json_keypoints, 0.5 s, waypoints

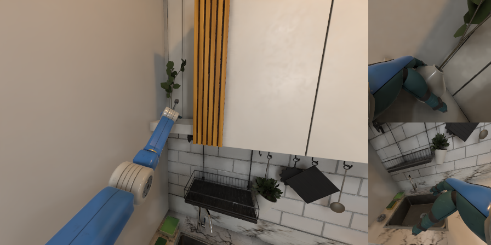R 399 -182 1143, 25 80 -55, 96 -30 0, 96, tips 15 -12 123, 21 106 124, 4 106 125. L 904 297 1680, 95 -20 -23, -21 -98 0, 95, tips 15 12 123, 21 -100 125, 4 -97 126. Base. Head 14 10. Camera 144 22 1779, 95 25 -17, 25 -97 0
{"right": {"points": [368.8, -278.0, 1208.5, 343.1, -165.0, 1142.6, 454.0, -199.3, 1142.8], "thumb": [15.0, -12.0, 123.1], "index": [21.2, 105.6, 124.2], "middle": [4.0, 106.3, 125.3]}, "left": {"points": [790.1, 321.9, 1707.6, 892.4, 241.0, 1680.6, 916.5, 353.9, 1680.4], "thumb": [15.4, 12.0, 122.9], "index": [21.0, -100.0, 125.0], "middle": [4.1, -96.9, 125.5]}, "base": [0.0, 0.0, 0.000], "head": [0.252, 0.167]}

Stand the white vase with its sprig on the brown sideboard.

{"right": {"points": [368.9, -277.7, 1208.5, 343.2, -164.7, 1142.6, 454.0, -199.0, 1142.8]}, "left": {"points": [790.4, 322.3, 1708.1, 896.5, 259.8, 1681.0, 912.8, 335.8, 1680.8], "thumb": [15.9, -16.2, 126.6], "index": [20.5, -78.9, 127.3], "middle": [4.2, -84.7, 125.0]}, "base": [0.0, -0.1, 0.000]}
